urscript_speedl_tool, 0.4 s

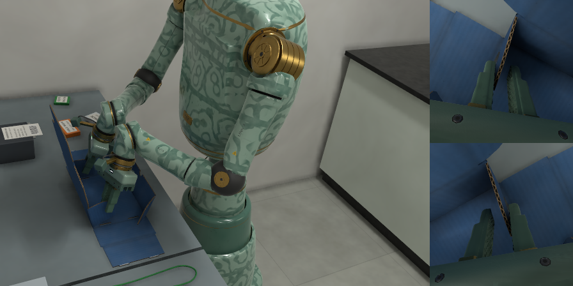R -286 891 1237, -37 93 -2, -20 -6 98, 20. L -191 889 1062, -23 93 -29, -69 6 72, 16. Base. Camera 945, 6 52 85, 99 -12 0

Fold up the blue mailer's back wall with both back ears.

speedl(in_tool([0.002, 0.012, 0.004, 0.14, -0.06, -0.25]), a=5) # right
rq_move(139) # right
speedl(in_tool([0.004, -0.014, 0.003, -0.14, -0.06, 0.23]), a=5) # left
rq_move(139) # left
set_base([0.000, 0.000, 0.000])
